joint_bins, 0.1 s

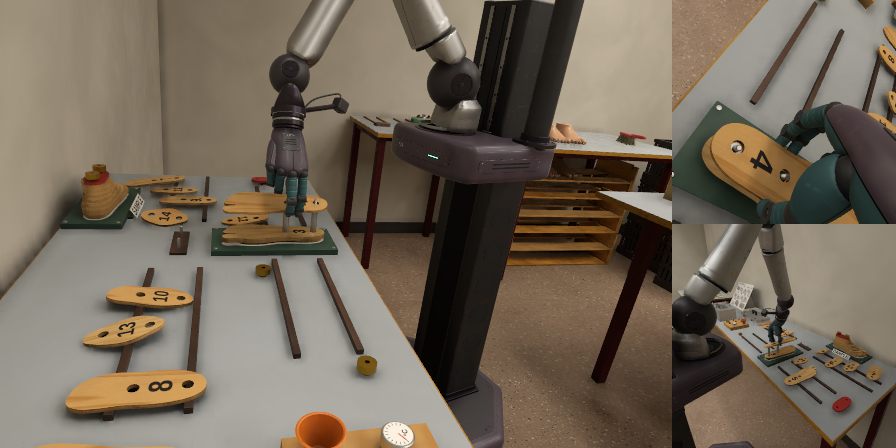R joints 21 37 22 113 19 27 -95, 453 43 92, -5 -24 -97, 26 93 -25, 52, tips 16 13 124, 24 80 125, 7 80 125, -10 43 56, -22 42 51. Torso joints 696. Base. Camera 798 830 378, -46 -81 -35, -88 46 10

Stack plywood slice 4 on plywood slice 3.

128 128 128 128 128 128 128 100 128 128 128 128 128 128 128 128 128 128 128 128 128 128 128 128 128 128 128
